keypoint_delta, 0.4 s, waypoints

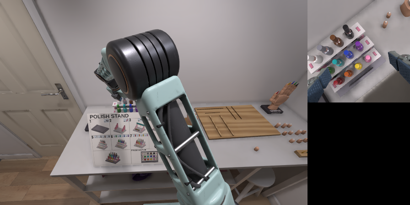R -147 481 576, 17 89 41, 93 0 -37, 120. Base. Head -2 40. Camera 713, 0 65 76, 100 0 0

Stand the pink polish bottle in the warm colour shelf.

R490483490443504464497504536 B500500500
